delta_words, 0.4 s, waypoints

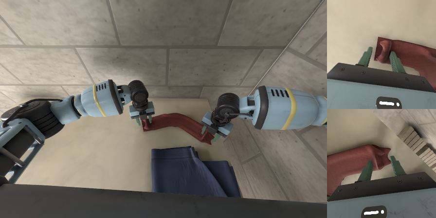R 225 487 258, 0 100 -1, 76 -1 -65, 50. L -102 488 338, 0 100 0, 96 0 27, 50. Base. Head 3 49. Camera 519, 0 75 66, 100 0 0

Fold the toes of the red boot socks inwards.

R right 1 up 10 near 1 tipaway 0 L left 1 up 11 near 1 tipaway 0 B500500500 E500500
